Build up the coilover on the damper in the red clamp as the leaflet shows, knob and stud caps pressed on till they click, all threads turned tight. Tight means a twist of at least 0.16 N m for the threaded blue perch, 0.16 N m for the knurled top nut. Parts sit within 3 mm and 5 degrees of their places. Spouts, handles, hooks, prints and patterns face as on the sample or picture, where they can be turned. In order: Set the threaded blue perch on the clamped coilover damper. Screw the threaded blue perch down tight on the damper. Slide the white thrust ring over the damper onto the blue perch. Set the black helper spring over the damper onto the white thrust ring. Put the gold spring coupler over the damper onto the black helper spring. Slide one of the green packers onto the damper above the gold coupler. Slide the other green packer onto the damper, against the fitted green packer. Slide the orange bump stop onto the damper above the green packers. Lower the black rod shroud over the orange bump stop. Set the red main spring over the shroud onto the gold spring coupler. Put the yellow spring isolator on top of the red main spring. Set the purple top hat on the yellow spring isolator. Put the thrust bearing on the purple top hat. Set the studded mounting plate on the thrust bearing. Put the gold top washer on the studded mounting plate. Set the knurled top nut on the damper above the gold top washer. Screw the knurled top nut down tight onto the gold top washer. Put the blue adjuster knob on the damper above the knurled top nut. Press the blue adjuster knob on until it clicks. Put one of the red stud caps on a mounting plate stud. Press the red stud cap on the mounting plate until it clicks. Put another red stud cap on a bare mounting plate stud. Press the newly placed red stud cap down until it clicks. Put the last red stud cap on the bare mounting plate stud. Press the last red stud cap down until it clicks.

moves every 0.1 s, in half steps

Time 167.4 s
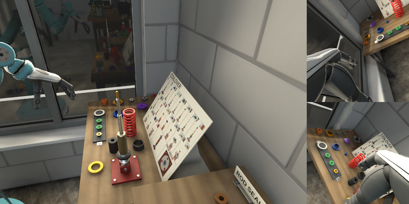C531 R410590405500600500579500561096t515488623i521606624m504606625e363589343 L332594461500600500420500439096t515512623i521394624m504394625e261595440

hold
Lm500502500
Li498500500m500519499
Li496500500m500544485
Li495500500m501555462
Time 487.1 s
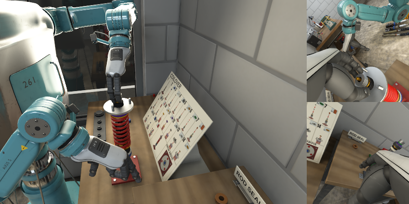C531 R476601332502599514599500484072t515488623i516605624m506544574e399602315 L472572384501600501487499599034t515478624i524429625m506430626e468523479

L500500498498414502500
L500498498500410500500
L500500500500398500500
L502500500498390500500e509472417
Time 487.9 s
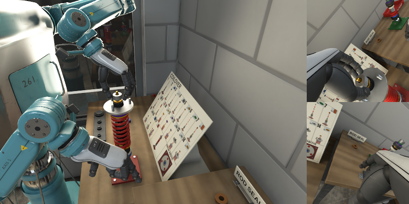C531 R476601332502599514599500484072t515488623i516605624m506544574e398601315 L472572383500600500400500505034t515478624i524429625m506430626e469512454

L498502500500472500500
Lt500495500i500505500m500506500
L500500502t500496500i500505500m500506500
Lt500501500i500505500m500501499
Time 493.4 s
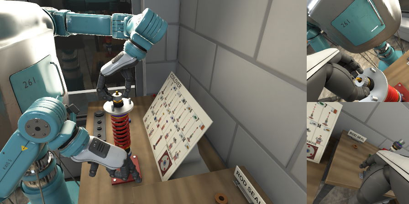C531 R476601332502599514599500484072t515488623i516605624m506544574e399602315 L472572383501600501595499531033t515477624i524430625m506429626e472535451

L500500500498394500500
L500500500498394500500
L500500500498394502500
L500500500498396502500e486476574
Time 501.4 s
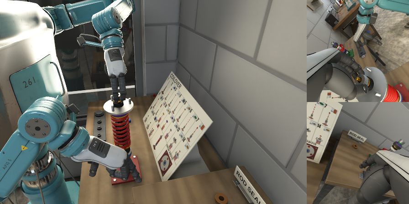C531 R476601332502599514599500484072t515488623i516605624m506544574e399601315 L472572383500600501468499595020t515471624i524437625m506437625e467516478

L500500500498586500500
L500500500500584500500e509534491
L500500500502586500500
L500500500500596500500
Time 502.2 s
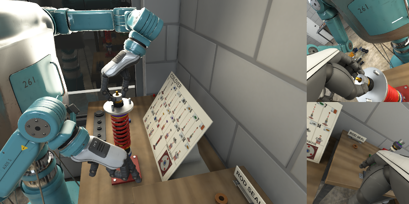C531 R476601332502599513599500484072t515488623i516605624m506544574e399601315 L472572383500600500587500549019t515471624i524437625m506437625e472530461

L500500500500602500500
L500500500500586498500
L500500500500564498500
L500500500502534498500
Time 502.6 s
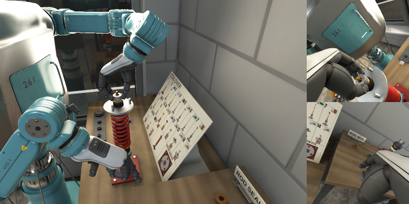C531 R476601332502599514599500484072t515488623i516605624m506544574e399602315 L472572383499600499600501499019t515471624i524437625m506437625e471530444

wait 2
Lt501485496i499508498m500508497
L500500500500500500500t500495499i500502499m500502499
Lt500501500i500499500m500499500
Lt500501500i500498500m500499500
Lt500502500m500498500
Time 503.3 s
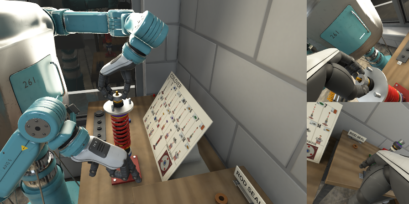C531 R476601332502599514599500484072t515488623i516605624m506544574e399602315 L472572383500600500600500494024t515474624i525435625m507435626e470530442

Lt500502500i500498500m500498500
Lt500505500i500495500m500494500
Lt500504500i499495500
Lt500502500
hold
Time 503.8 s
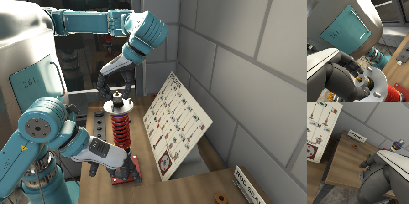C531 R476601332502599514599500484072t515488623i516605624m506544574e399602315 L472572383500600500600500494033t515477624i524430625m507429626e470530442

L500500500500494500500e501492506
L500500500500476500500
L500500502500452500500
L500500502500426500500
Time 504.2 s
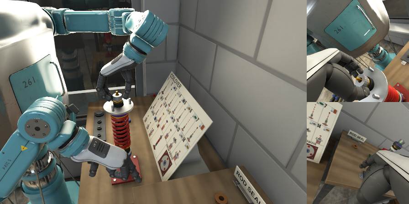C531 R476601332502599514599500484072t515488623i516605624m506544574e399601315 L472573383500600500599500511034t515477624i524429625m507429626e471530447

L502500500500408500500e504498592
L500500500500400500500
L500498500500398500500
L500498500498398500500e488476588
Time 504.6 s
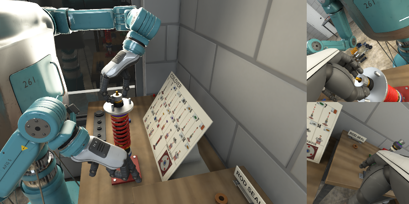C531 R476601332502599514599500485072t515488623i516605624m506544574e399601315 L472573383500600501569499573034t515477624i524429625m507429626e471528466

L500500502498402500500
L500500502498418500500
L498498500498440500500t500496500i500503500m500504500
L500498498498468502500t500494500i500505500m500506500e493474511
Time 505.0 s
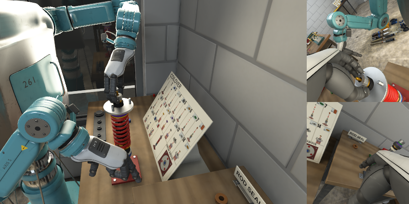C531 R476601332502599514599500484072t515488623i516605624m506544574e399601315 L472572383500600500516500599032t515477624i524430625m507430626e468521478

Li500505500m500506500
Lt500498500i500505500m500506500
L500500500t500501500i500505500m500506500
Li500505500m500501499
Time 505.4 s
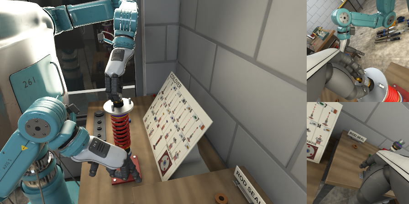C531 R476601332502599514599500484072t515488623i516605624m506544574e399601315 L472572383500600500512501599024t515475625i524436626m507436626e468519478

Lt501493498i500502499m500503498
Lt501483496i499505498m499507497
Lt502477493i499508497m499510496
Lt501483496i499507498m500509497
L500500500500506498500i499508498
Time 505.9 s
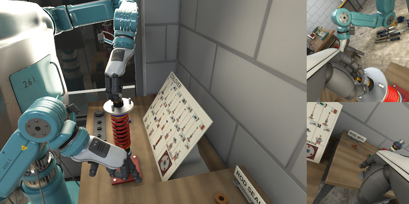C531 R476601333502599514599500484072t515488623i516605624m506544574e399601315 L472572383499600500512500599020t515471624i524436625m506437625e468520478

L500500500500526498500
L500502500502554500500t501484495
L500502500502582500500
L500502500500602500500t501483495m499510496
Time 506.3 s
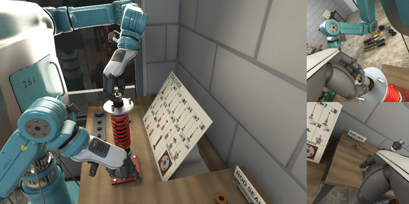C531 R476601332502599514599500484072t515488623i516605624m506544574e399601315 L472572383500600500546500589020t515471624i524436626m507436626e470526473

L500502500500612500500t501481494i498510497e514526406
L500502500500614500500t501479493i498511496m499512495
L500502500500614500500t502478492
L500502500500608500500t501484495i499508497m500509496e492494394
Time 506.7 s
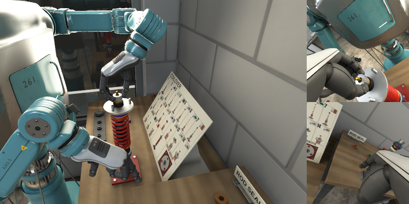C531 R476601332502599513599500484072t515488623i516605624m506544574e399601315 L472572383499600499596501528020t515471624i524437625m506437626e472530452

L500500500502590498500t500495499i500502500m500502499
L500500500502566498500t500501500i500499500m500499500e487474441
L500500500502536498500t500501500i500498500m500498500
L500502500500506498500t500501500i500498500m500498500
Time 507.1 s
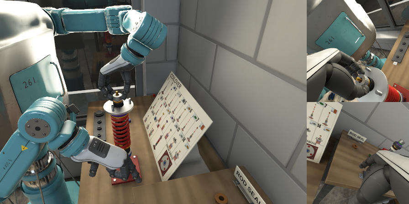C531 R476601332502599514599500484072t515488623i516605624m506544574e399602315 L471572383499600500598501480023t516473624i524435625m506436626e469526438

L502502502500474498500t500502500i500497500m500497500
L502500502500446500500t499505500i500494500m500494500e509496547
L500500500500418500500t499504500i499495500
L500500500500398500500t499502500
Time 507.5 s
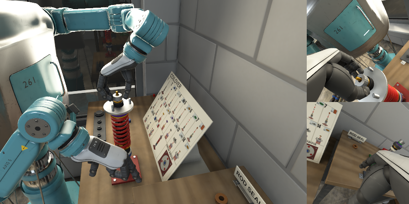C531 R476601332502599514599500484072t515488623i516605624m506544574e399601315 L472573383500600500599500514033t515477624i524430625m506430626e471526448

L500500502500388500500
L500498502500386500500
L500498500498386500500
L498500500498392500500e481460585
